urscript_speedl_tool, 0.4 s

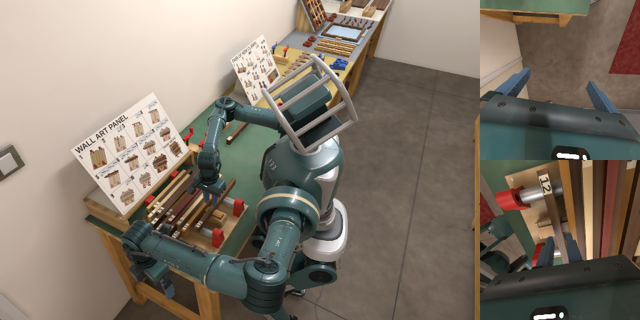R -104 935 779, 0 100 0, -88 0 47, 23. L -225 830 412, 0 100 1, 78 0 -63, 110. Base. Camera 1059, 0 68 73, 100 -1 0

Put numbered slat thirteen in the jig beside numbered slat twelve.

speedl(in_tool([-0.211, 0.106, -0.022, 0.00, 0.00, 0.00]), a=5) # right
rq_move(169) # right
speedl(in_tool([0.000, 0.000, 0.000, 0.00, 0.00, 0.00]), a=5) # left
rq_move(0) # left
set_base([0.000, 0.000, 0.000])
